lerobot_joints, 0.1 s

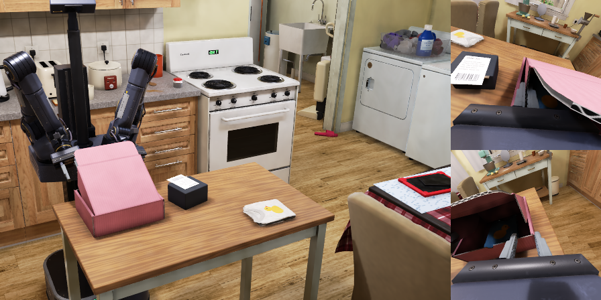R joints -13 31 3 153 -157 66 171, 408 -144 126, 88 5 -47, -5 -98 -21, 37. L joints -24 41 2 135 -142 65 164, 480 91 125, 90 3 -43, 11 -98 15, 3. Torso joints 537. Base. Camera 2121 -494 943, -79 47 -38, 50 87 3
{"right_j1.pos": -13.1, "right_j2.pos": 30.9, "right_j3.pos": 2.6, "right_j4.pos": 152.5, "right_j5.pos": -157.4, "right_j6.pos": 66.4, "right_j7.pos": 171.0, "right_grip.pos": 33, "left_j1.pos": -23.6, "left_j2.pos": 40.7, "left_j3.pos": 2.5, "left_j4.pos": 135.4, "left_j5.pos": -141.7, "left_j6.pos": 64.7, "left_j7.pos": 163.6, "left_grip.pos": 2, "t1.pos": 536.6, "forward.pos": 0.0, "left.pos": 0.0, "turn_left.pos": 0.0}

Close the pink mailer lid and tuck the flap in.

{"right_j1.pos": -2.5, "right_j2.pos": 25.4, "right_j3.pos": 8.0, "right_j4.pos": 152.5, "right_j5.pos": -162.9, "right_j6.pos": 58.1, "right_j7.pos": 169.6, "right_grip.pos": 33, "left_j1.pos": -23.5, "left_j2.pos": 40.9, "left_j3.pos": 2.5, "left_j4.pos": 135.4, "left_j5.pos": -141.9, "left_j6.pos": 64.7, "left_j7.pos": 163.8, "left_grip.pos": 4, "t1.pos": 537.7, "forward.pos": -0.1, "left.pos": 0.0, "turn_left.pos": 0.0}
